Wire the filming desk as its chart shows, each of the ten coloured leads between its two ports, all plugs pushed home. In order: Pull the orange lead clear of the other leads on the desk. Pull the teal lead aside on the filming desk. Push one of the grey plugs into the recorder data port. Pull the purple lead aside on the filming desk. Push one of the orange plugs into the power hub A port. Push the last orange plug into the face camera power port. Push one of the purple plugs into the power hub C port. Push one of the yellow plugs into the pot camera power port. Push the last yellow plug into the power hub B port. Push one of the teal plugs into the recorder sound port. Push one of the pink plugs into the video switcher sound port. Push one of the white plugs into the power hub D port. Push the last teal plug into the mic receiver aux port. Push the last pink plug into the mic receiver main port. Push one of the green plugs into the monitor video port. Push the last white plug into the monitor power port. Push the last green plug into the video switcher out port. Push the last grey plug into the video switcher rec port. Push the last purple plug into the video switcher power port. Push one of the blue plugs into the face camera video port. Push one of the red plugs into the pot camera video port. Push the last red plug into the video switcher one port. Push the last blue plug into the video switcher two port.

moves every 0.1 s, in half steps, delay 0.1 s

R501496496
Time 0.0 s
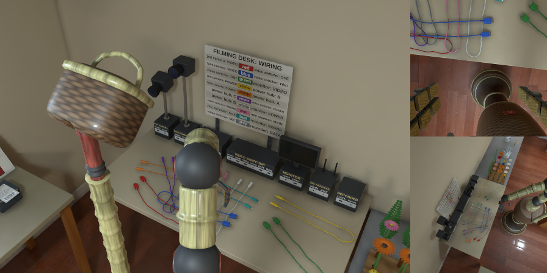C539 R502786509500600501593500462132e498662420

B502503499
B505509497
B511518494
B516528491
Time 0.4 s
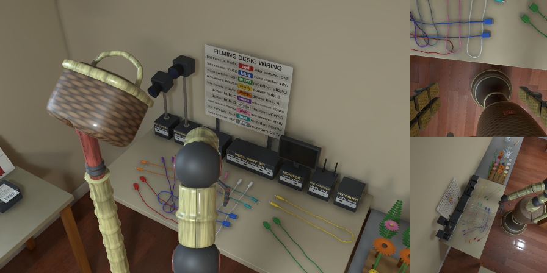C539 R501786512500600501592500462132e496662424

B521536489
B526543486
B529549484
B531553483
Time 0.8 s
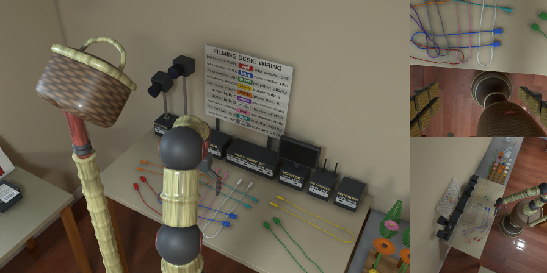C539 R493786529500600501591500458132e484662441

B533556482
B535557482
B534556482
R503498497 B532554483
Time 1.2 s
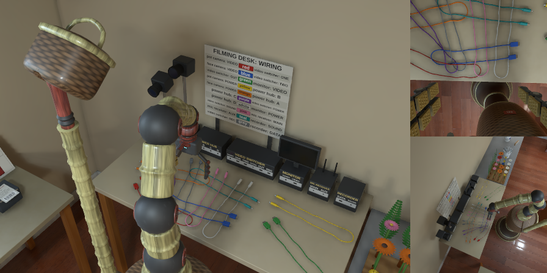C539 R483786553500600500588500453132e470662464

B530550484
B527545485
B523539487
B518531490
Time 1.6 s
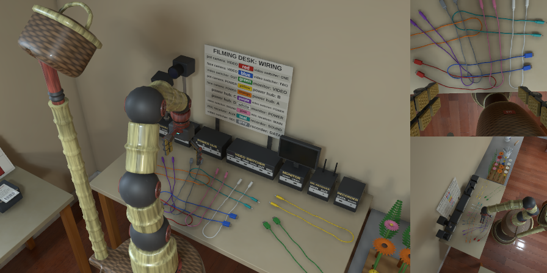C539 R477787571500600500586500449132e460662483

B513522493
B508512496
hold
hold
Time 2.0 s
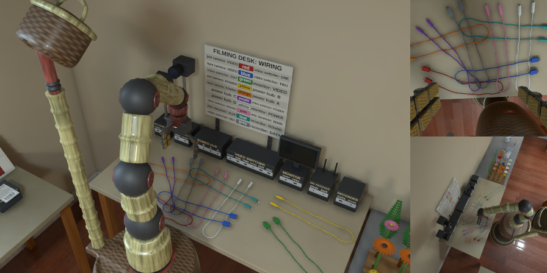C539 R475787577500600500585500448132e457662489

hold
hold
hold
hold
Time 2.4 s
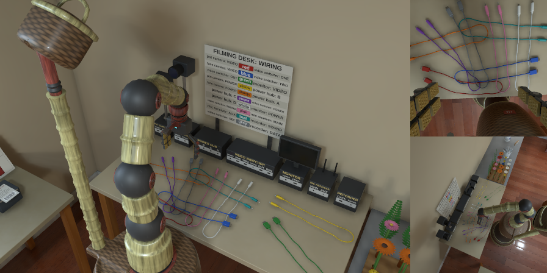C539 R475786577500600500585500448132e457662490

hold
hold
R507508504500488500460
R511522516500474500460
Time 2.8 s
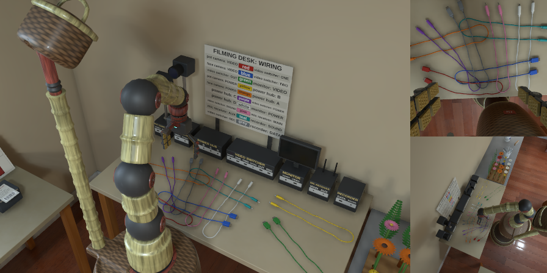C539 R475787577500600501586500449132e457662490

R518536529500458500460
R524542537502448501500
R527550540502442501460
R527552540503440499460
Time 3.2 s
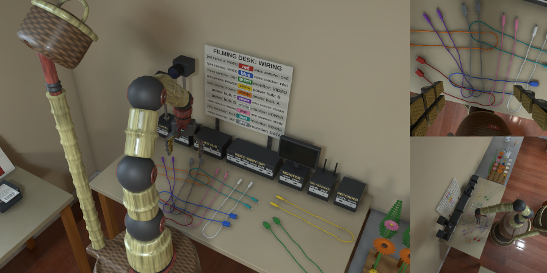C539 R480797586500600500599500486111e461667503

R527552540503438499460
R527550540503438499460
R527552540503438499460
R526552542502438501460
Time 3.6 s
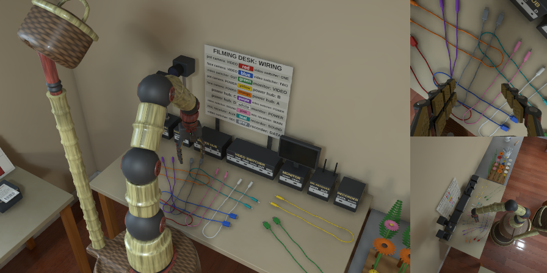C539 R486809596500600500594500534074e465674517

R526552542502438501460
R526552542503438499460
R527552540503438499460
R527552540503438499467
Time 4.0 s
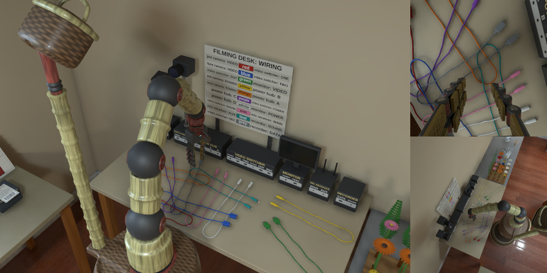C539 R492822606500600500568500573038e470684530

R525552538502444501500
R521550532502452501500
R513540519503468499500
R506530506504484499500
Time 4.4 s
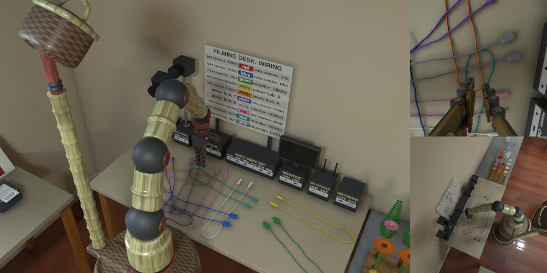C539 R497833613500600499539501592014e474693539

R503514499
hold
hold
hold
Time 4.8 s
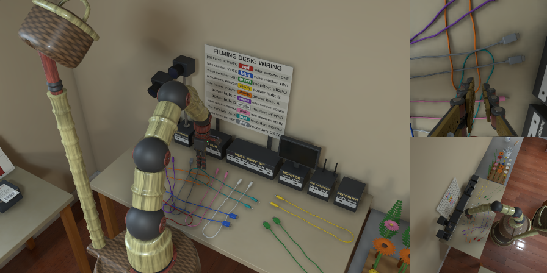C539 R497836613500600501536499593014e474694540

hold
hold
R499494497
R499492496
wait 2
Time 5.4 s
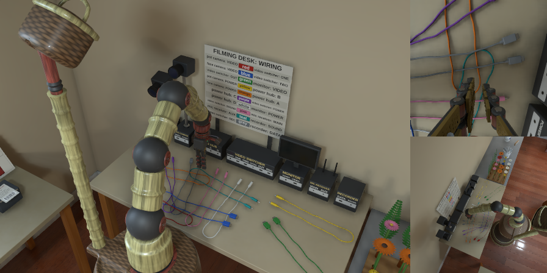C539 R497835613500600501536499593014e474694539

hold
R502518501500494500500
R501540503498488499500
R500556500498490499500
R501556503500494500500
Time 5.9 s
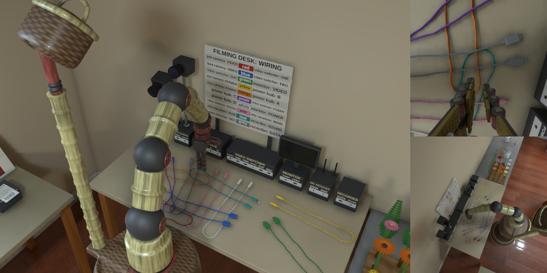C539 R497841614500600500531500595014e475699544

R501544498
R501526496
R500510494
hold
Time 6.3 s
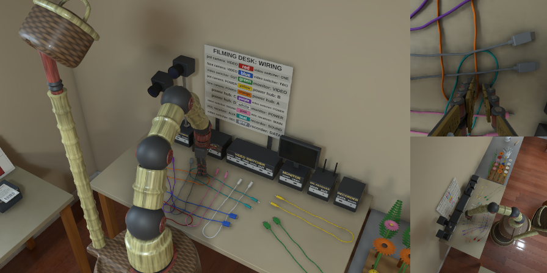C539 R497850614500600500530500595014e476703546

R499498496
R501498498502500501486
hold
R501498498500500500500
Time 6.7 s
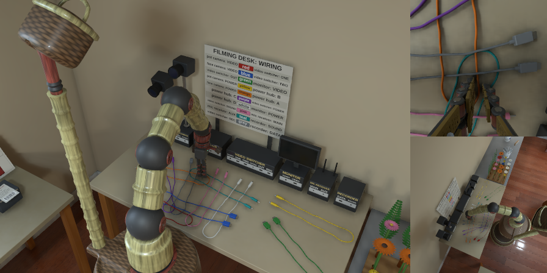C539 R497851614500600501530499595014e476703546

hold
hold
hold
hold
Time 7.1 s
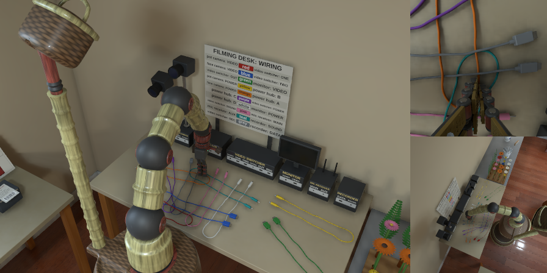C539 R497851614500600500530500595000e476704546

hold
hold
hold
R501496498500500500514
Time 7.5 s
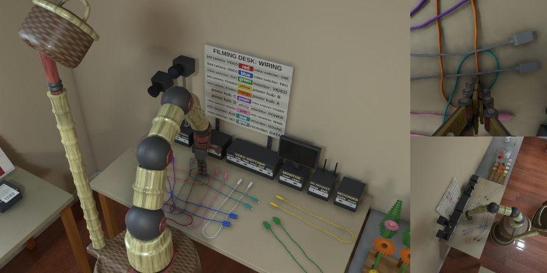C539 R497851614500600500530500595000e476704546

hold
hold
hold
hold
hold
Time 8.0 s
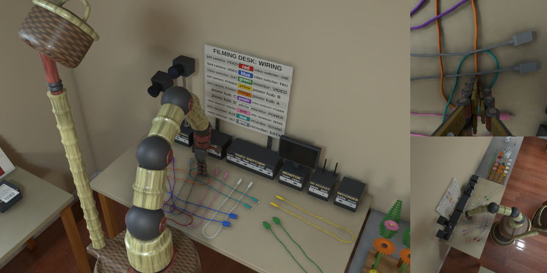C539 R497851614500600500530500595005e476704547

hold
hold
hold
hold
R499500496
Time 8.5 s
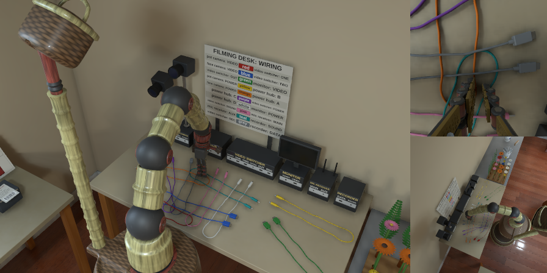C539 R497850614500600500530500595014e476703546

R499504496
R499504496500500500486
hold
hold
hold
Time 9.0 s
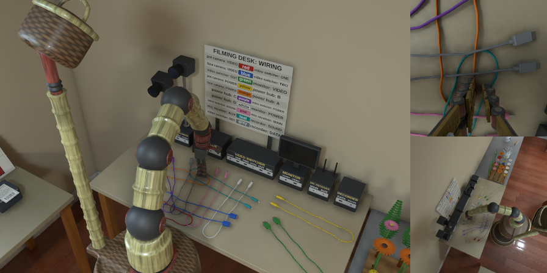C539 R497850614500600500530499595014e476704547

hold
R501504496
hold
hold
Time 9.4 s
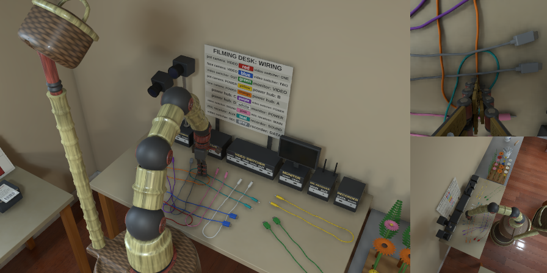C539 R497851614500600500530500595000e476704547

hold
hold
hold
hold
R501492498502500501517
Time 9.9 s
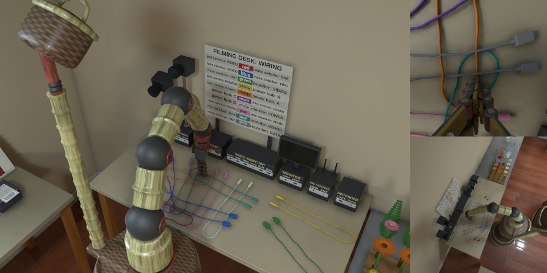C539 R497851614500600500530500595000e476704547

R501484498
hold
R501490498
hold
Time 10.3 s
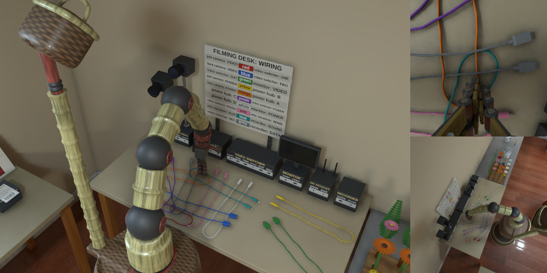C539 R497849614500600501530499595003e476703546

hold
hold
R501498498
R501504496
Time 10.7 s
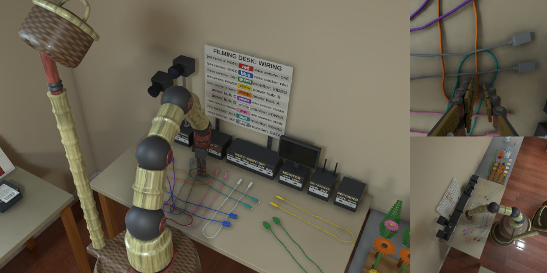C539 R497849614500600501530499595017e476703546

R499510496
R499508496
hold
hold
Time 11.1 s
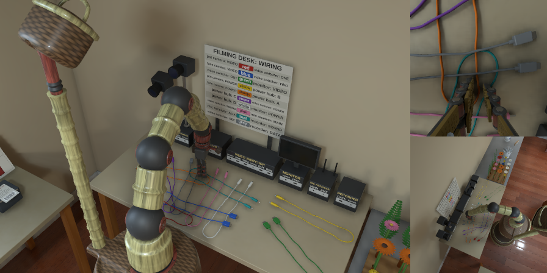C539 R497850614500600501530499595017e476703546

hold
hold
hold
hold
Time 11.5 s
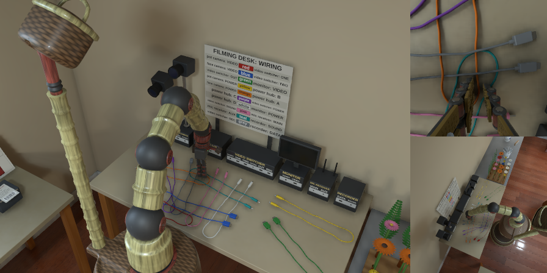C539 R497851614500600501530499595017e476703546

R498496493
R497488491
R497490491
R498496493500500500500
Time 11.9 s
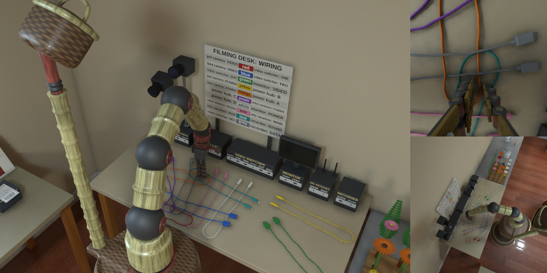C539 R497849613500600501530499595017e476702545

R498504493
R499508497
R501504498
hold
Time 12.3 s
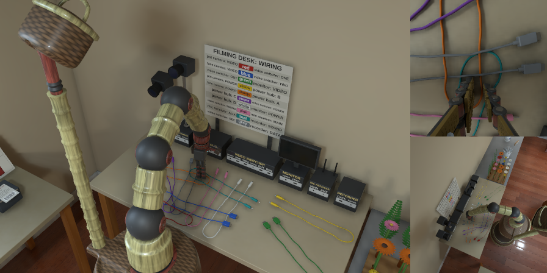C539 R496851613500600500530500595017e476703546

hold
hold
R501498498500500500483
hold
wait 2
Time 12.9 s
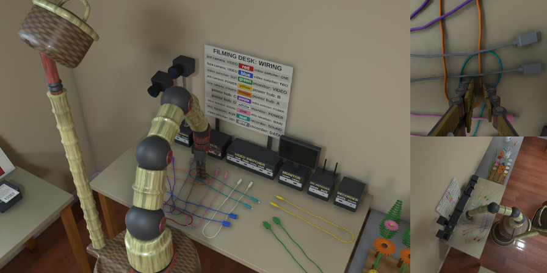C539 R496851613500600501530499595015e476703546

hold
hold
hold
hold
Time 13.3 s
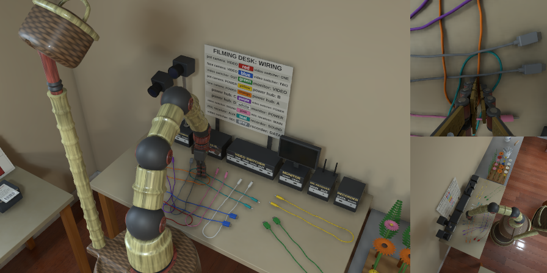C539 R496851613500600500530500595003e476703546

hold
hold
hold
hold
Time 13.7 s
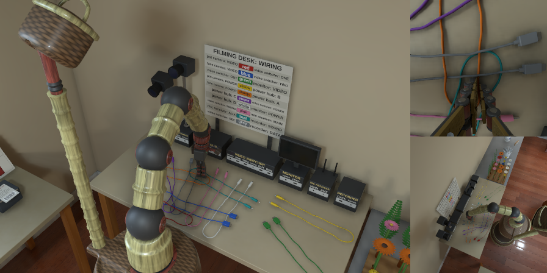C539 R496851613500600500530500595003e476703546

hold
hold
R515484486
R529474476
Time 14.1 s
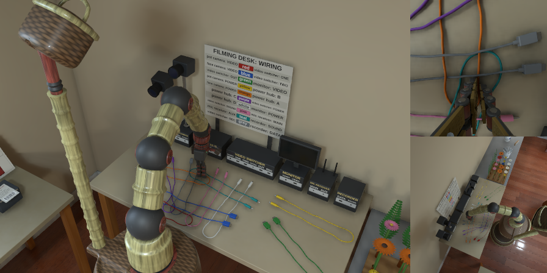C539 R496851613500600500530500595003e477702545

R537468470
R540470469
R537464472
R535458471
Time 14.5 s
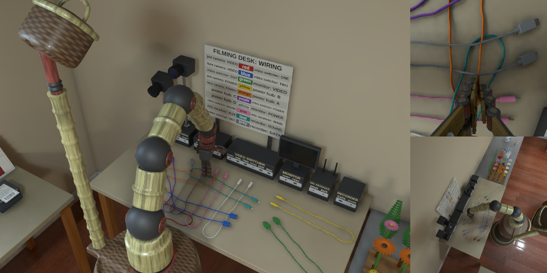C539 R504845607500600501530499595003e480697539

R529446476498502499500
R523436476498504499500
R515428480500504500500
R510422482500504500500
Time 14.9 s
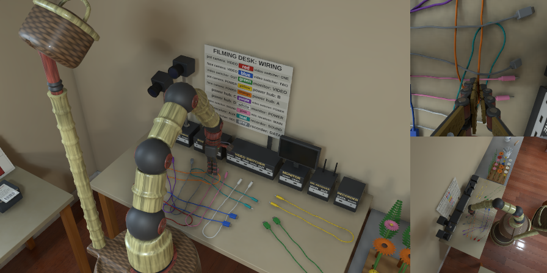C539 R510833602500600501532499595003e480689531

R507422485498506499500
R508420488
R508420488498504499500
R506422487499504502500
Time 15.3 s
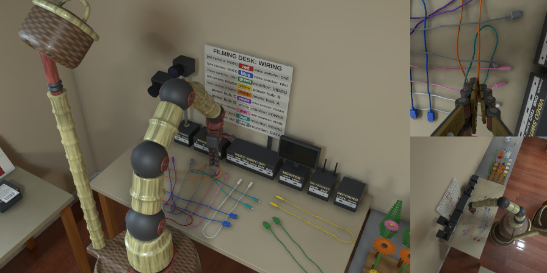C539 R512816599501600501535499594003e477680523

R504420489499504502500
R504420489500504500500
R503420491500504500500
R502418494500504500500
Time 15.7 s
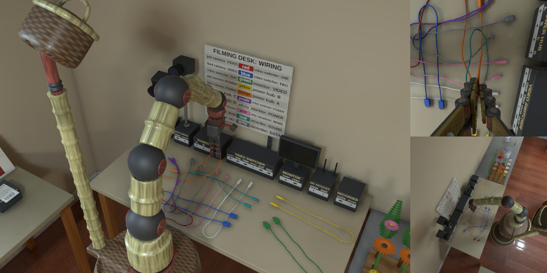C539 R512800597501600501538499593003e474673514

R502418494498504499500
R501420496
R499422496499502502500
R499420496499504502500
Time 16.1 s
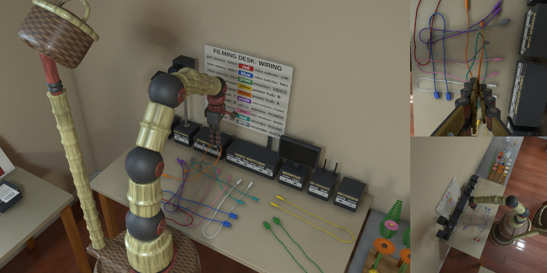C539 R512783596501600501540499592003e471669508

R497420495
R497420497500502500500
R497420497500502500500
R497420497500502500500
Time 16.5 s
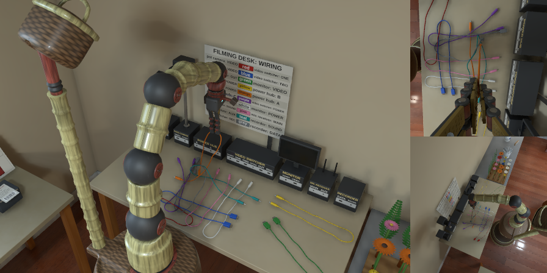C539 R512766595501600501542499591003e469665503

R497420497500502500500
R497420495499504502500
R497422495
R499420497498502499500
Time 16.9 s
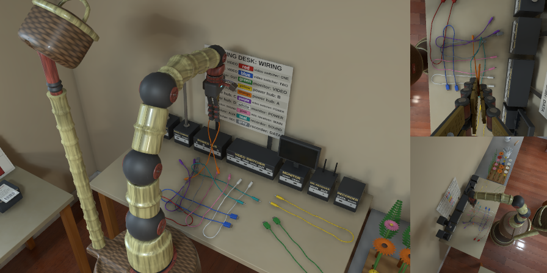C539 R511751595500600501544499590003e468663500

R499420497498502499500
R497424497500502500500
R497436495500502500500
R497450495500502500500
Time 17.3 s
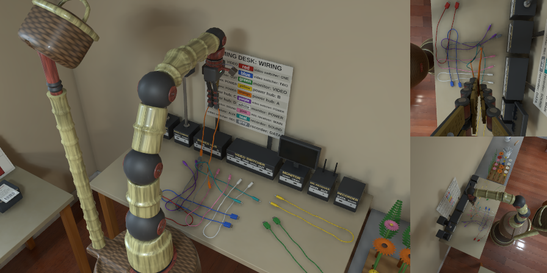C539 R510732595501600501545499589003e466661499

R499472496
R501490496
hold
hold
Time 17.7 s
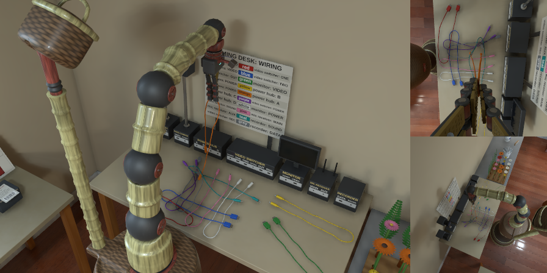C539 R510728595501600500546499589003e466661499

hold
hold
hold
R502498494
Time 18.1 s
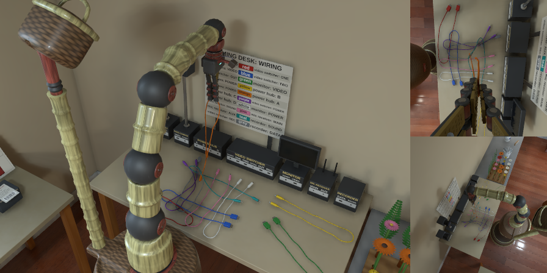C539 R510728595501600500546499589003e466661499

hold
hold
hold
hold
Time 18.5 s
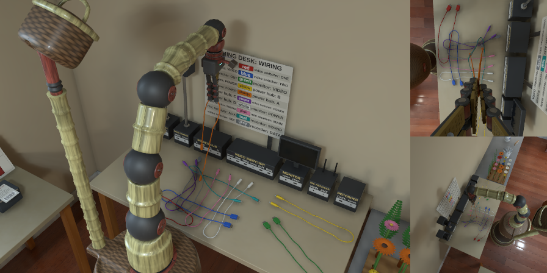C539 R510728595501600500546499589003e466661499

hold
hold
hold
hold
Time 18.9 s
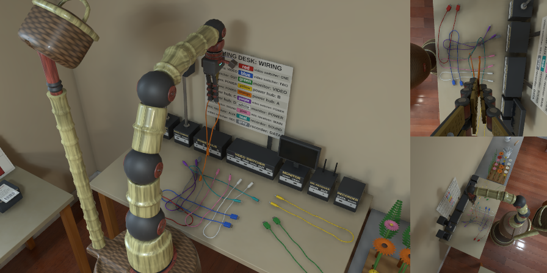C539 R510728595501600500546499589003e466661499

R499494497
hold
hold
R501498496
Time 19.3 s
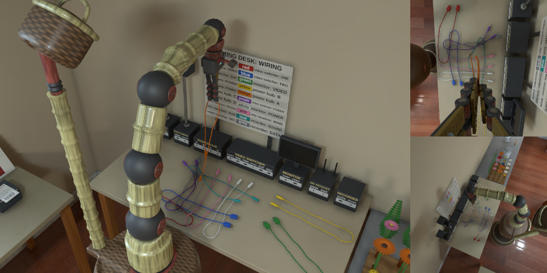C539 R510728595501600500546499589003e466661499

hold
hold
hold
hold
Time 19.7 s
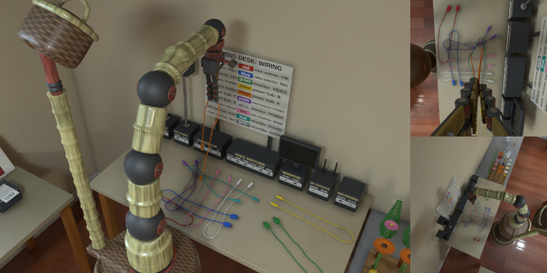C539 R510728595501600500546499589003e466661499

hold
hold
hold
hold
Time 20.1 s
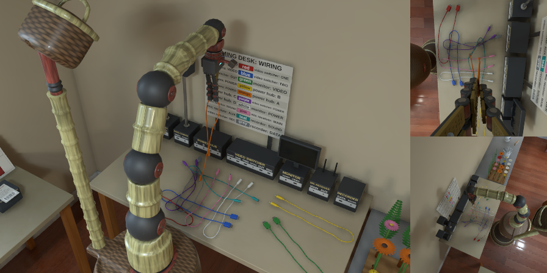C539 R510728595501600500546499589003e466661499

hold
hold
hold
hold
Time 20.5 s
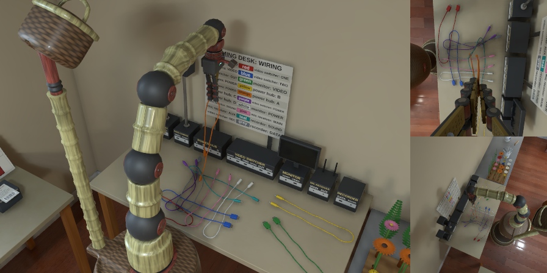C539 R510728595501600500546499589003e466661499

hold
hold
hold
hold
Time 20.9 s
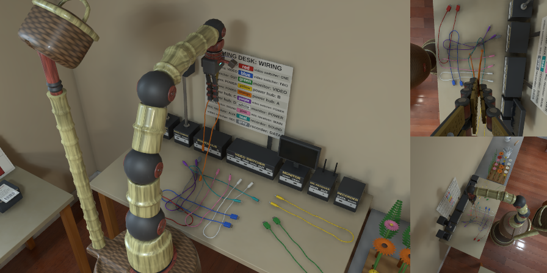C539 R510728595501600500546499589003e466661499

hold
hold
hold
hold
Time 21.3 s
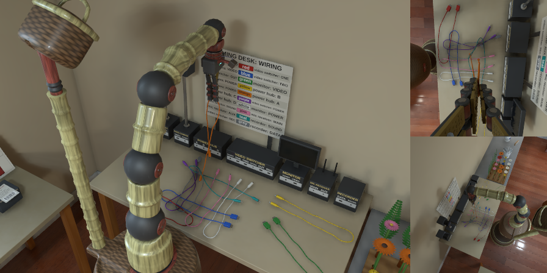C539 R510728595501600500546499589003e466661499

hold
hold
hold
hold
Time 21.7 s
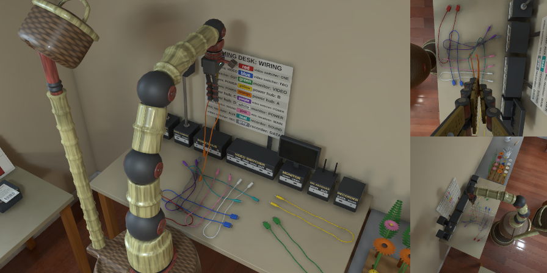C539 R510728595501600500546499589003e466661499

hold
hold
hold
hold
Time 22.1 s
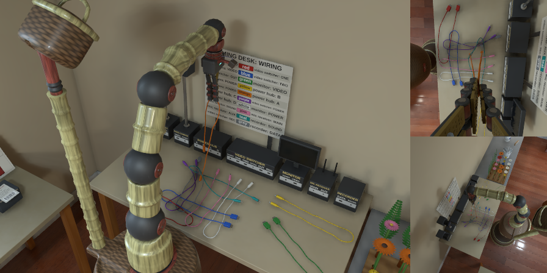C539 R510728595501600500546499589003e466661499

hold
hold
hold
hold
